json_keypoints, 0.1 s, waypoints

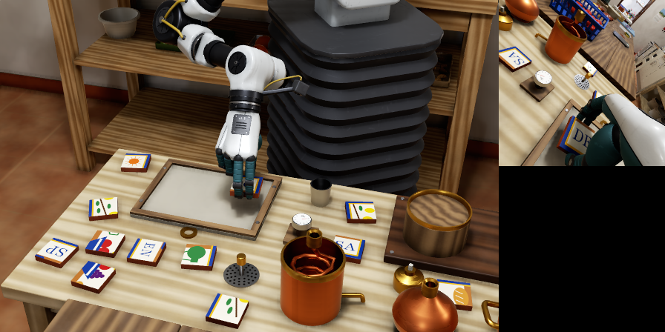R 286 -345 822, 1 0 -100, 89 -46 1, 50, tips 16 12 124, 24 78 125, 6 78 126, -10 43 56, -22 42 51. Base. Camera 1314 -654 1579, -80 24 -56, 29 96 0
{"arm": {"points": [285.3, -344.2, 941.9, 255.2, -328.5, 821.5, 317.8, -360.8, 822.3], "thumb": [15.9, 12.3, 124.2], "index": [24.3, 77.6, 125.4], "middle": [6.3, 77.8, 125.5], "ring": [-10.3, 43.2, 55.7], "little": [-21.9, 41.7, 50.7]}, "base": [0.0, 0.0, 0.000]}

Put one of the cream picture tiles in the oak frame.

{"arm": {"points": [265.2, -328.3, 935.5, 241.4, -314.2, 815.5, 288.9, -343.5, 815.6], "thumb": [16.1, 25.2, 123.0], "index": [23.0, 70.6, 124.6], "middle": [6.1, 72.6, 124.4], "ring": [-10.6, 43.5, 55.4], "little": [-21.4, 41.6, 50.6]}, "base": [0.2, 0.3, 0.001]}
